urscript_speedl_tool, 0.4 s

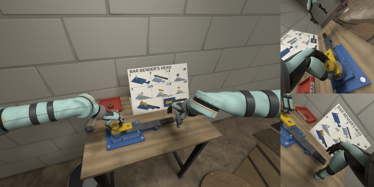R 157 394 324, 0 100 0, -26 0 97, 71, tips 13 -2 105, 18 81 106, 4 81 105. L -125 455 320, -2 100 0, -89 -1 -46, 34, tips 14 -17 104, 18 -63 105, 3 -64 105. Base. Camera 548, 0 61 79, 100 0 0

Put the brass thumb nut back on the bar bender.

speedl(in_tool([0.000, 0.001, 0.001, 0.00, 0.00, 0.00]), a=5) # right
rq_move(31) # right
set_thumb([0.000, 0.000, 0.000]) # right
set_index([0.000, 0.000, 0.000]) # right
set_middle([0.000, 0.000, 0.000]) # right
speedl(in_tool([-0.002, -0.002, -0.003, 0.02, -0.01, 1.99]), a=5) # left
rq_move(189) # left
set_thumb([0.000, 0.034, 0.008]) # left
set_index([0.002, -0.022, 0.006]) # left
set_middle([-0.001, -0.013, 0.003]) # left
set_base([0.000, 0.000, 0.000])
